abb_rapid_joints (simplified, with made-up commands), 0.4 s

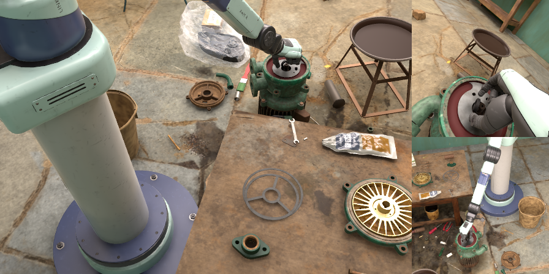R joints -13 118 -22 28 18 -8 29, 718 86 313, 15 17 -98, 97 -24 10, 22, tips 15 21 124, 15 73 126, 6 44 74, -10 40 66, -21 39 60. Camera -54 -648 1187, 32 55 -77, 82 -57 -6
MoveAbsJ [-13.4,117.7,-21.7,28.4,17.9,-7.6,29.3], v10, fine, tool0;
g_MoveTo 22.5;
Set_thumb [14.7,20.8,124.1];
Set_index [14.9,72.9,125.5];
Set_middle [6.4,43.6,74.1];
Set_ring [-9.9,40.0,66.3];
Set_little [-21.3,39.3,59.7];

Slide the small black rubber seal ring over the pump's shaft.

MoveAbsJ [-12.5,118.0,-19.6,27.5,20.3,-7.6,24.2], v30, fine, tool0;
g_MoveTo 22.4;
Set_thumb [14.8,20.6,124.5];
Set_index [14.5,72.6,125.3];
Set_middle [6.5,43.6,74.2];
Set_ring [-10.5,40.1,65.6];
Set_little [-21.0,38.8,59.5];
